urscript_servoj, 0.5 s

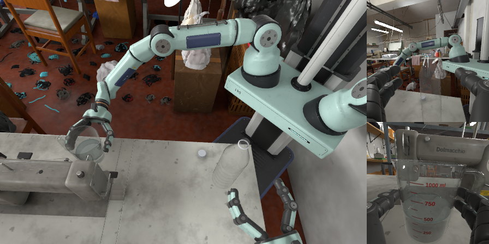R joints 37 77 -5 49 61 86 -73, 817 -421 74, 74 67 -8, 67 -74 0, 118, tips 0 -72 177, 15 69 178, -15 69 178. L joints 27 63 21 70 -14 131 -85, 559 139 267, -49 -87 5, -87 49 1, 116, tips 0 70 177, 15 -68 178, -15 -68 178. Torso joints 514. Camera 850 96 850, -42 -37 -83, -72 69 6
servoj([0.6502, 1.3365, -0.0848, 0.8533, 1.0667, 1.5004, -1.2732]) # right
rq_move(57) # right
set_thumb([0.000, -0.072, 0.177]) # right
set_index([0.015, 0.069, 0.178]) # right
set_middle([-0.015, 0.069, 0.178]) # right
servoj([0.4750, 1.1070, 0.3655, 1.2228, -0.2490, 2.2871, -1.4788]) # left
rq_move(61) # left
set_thumb([0.000, 0.070, 0.177]) # left
set_index([0.015, -0.068, 0.178]) # left
set_middle([-0.015, -0.068, 0.178]) # left
set_torso([0.514])

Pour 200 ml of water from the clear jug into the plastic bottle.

servoj([0.6483, 1.3361, -0.0836, 0.8564, 1.0733, 1.4931, -1.2726]) # right
rq_move(65) # right
set_thumb([0.000, -0.071, 0.177]) # right
set_index([0.015, 0.064, 0.178]) # right
set_middle([-0.015, 0.064, 0.178]) # right
servoj([0.4749, 1.1077, 0.3657, 1.2220, -0.2494, 2.2880, -1.4788]) # left
set_index([0.015, -0.069, 0.178]) # left
set_middle([-0.015, -0.069, 0.178]) # left
